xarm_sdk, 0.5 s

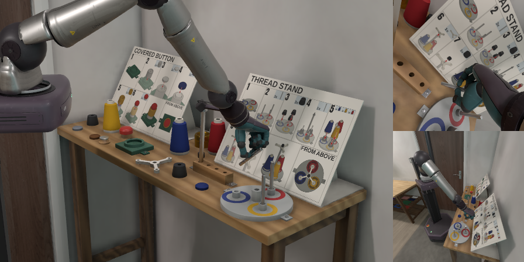R 642 98 85, 13 -12 -98, 69 72 0, 0, tips 17 35 107, 19 55 108, 6 44 65, -10 42 57, -22 41 52. Base. Camera 359 -1384 674, 8 94 -32, 100 -9 0
arm.set_servo_cartesian([642.5, 98.0, 85.4, 180.0, 10.1, 136.1])
arm.set_gripper_position(0)
arm.move_thumb(17.3, 34.7, 107.0)
arm.move_index(19.4, 54.9, 108.0)
arm.move_middle(6.4, 44.3, 64.9)
arm.move_ring(-10.0, 42.5, 57.5)
arm.move_little(-21.6, 41.2, 52.4)
base.move(0.0, 0.0, 0.0)

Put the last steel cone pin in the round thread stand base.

arm.set_servo_cartesian([630.8, 85.4, 91.7, 180.4, 17.9, 135.4])
arm.move_thumb(17.6, 39.6, 104.6)
arm.move_index(20.0, 50.0, 105.1)
arm.move_middle(6.4, 44.4, 65.1)
arm.move_ring(-10.1, 42.6, 57.2)
arm.move_little(-21.2, 41.2, 52.4)
base.move(-0.1, 0.1, 0.0)
